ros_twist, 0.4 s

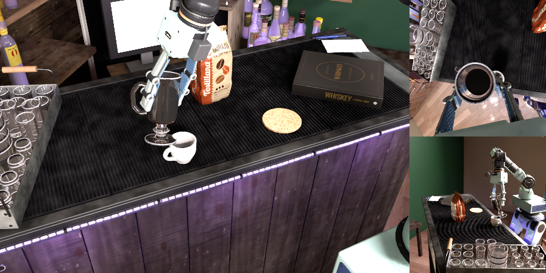R 500 319 181, 16 33 -93, 25 -92 -29, 65. Camera -202 554 687, 70 -33 -64, -43 -90 -1

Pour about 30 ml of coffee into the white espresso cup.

twist: {linear: {x: -0.135, y: 0.036, z: -0.015}, angular: {x: 0.18, y: 0.35, z: -0.33}}
gripper: {position: 0.055}
